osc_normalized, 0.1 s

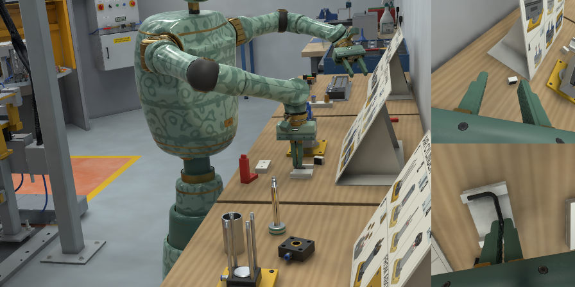R 479 -189 34, -1 0 -100, -97 -26 1, 5. L 511 329 205, 54 -63 -55, -76 -65 0, 42. Base. Camera 1146 -1762 610, -49 82 -28, 87 49 -9

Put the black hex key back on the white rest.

[0.002, 0.003, -0.025, 0.000, 0.000, 0.000, 1.00, -0.002, 0.004, -0.004, 0.000, 0.000, 0.000, 0.23, 0.000, 0.000, 0.000]
